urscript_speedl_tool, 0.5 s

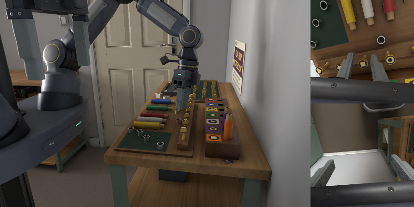R -143 44 338, 0 100 0, 22 0 98, 110. L 83 245 705, -15 98 -12, 52 18 83, 32. Base. Camera 1136, -1 32 95, 100 3 0

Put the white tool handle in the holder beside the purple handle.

speedl(in_tool([0.000, 0.000, 0.000, 0.00, 0.00, 0.00]), a=5) # right
rq_move(0) # right
speedl(in_tool([0.129, -0.003, 0.038, -0.04, 0.86, -0.58]), a=5) # left
rq_move(180) # left
set_base([0.000, 0.000, 0.000])
